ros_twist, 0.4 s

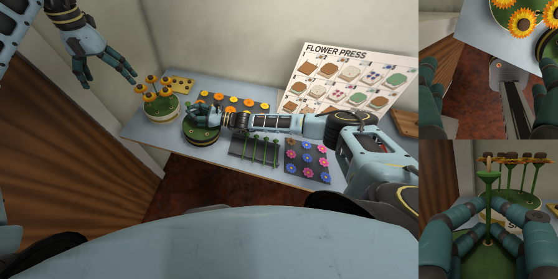R 523 12 100, 36 93 0, 93 -36 2, 2, tips 19 -9 131, 19 9 131, -19 9 131, -19 -9 132. L 530 233 280, 0 0 -100, 0 -100 0, 112, tips 19 66 131, 19 -66 131, -19 -66 131, -19 66 131. Base. Camera 120 -10 550, 50 -7 -86, -14 -99 0

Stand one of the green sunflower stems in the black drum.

right_twist: {linear: {x: -0.016, y: -0.040, z: 0.005}, angular: {x: -0.02, y: 0.01, z: -0.02}}
right_gripper: {position: 0.015}
right_thumb: {thumb_x: -0.001, thumb_y: -0.023, thumb_z: -0.003}
right_index: {index_x: 0.000, index_y: 0.025, index_z: -0.001}
right_middle: {middle_x: 0.000, middle_y: 0.026, middle_z: -0.002}
right_ring: {ring_x: 0.000, ring_y: -0.025, ring_z: -0.003}
left_twist: {linear: {x: 0.000, y: 0.000, z: 0.000}, angular: {x: 0.00, y: 0.00, z: 0.00}}
left_gripper: {position: 0.112}
left_thumb: {thumb_x: 0.000, thumb_y: 0.000, thumb_z: 0.000}
left_index: {index_x: 0.000, index_y: 0.000, index_z: 0.000}
left_middle: {middle_x: 0.000, middle_y: 0.000, middle_z: 0.000}
left_ring: {ring_x: 0.000, ring_y: 0.000, ring_z: 0.000}
cmd_vel: {linear: {x: 0.000, y: 0.000}, angular: {z: 0.000}}
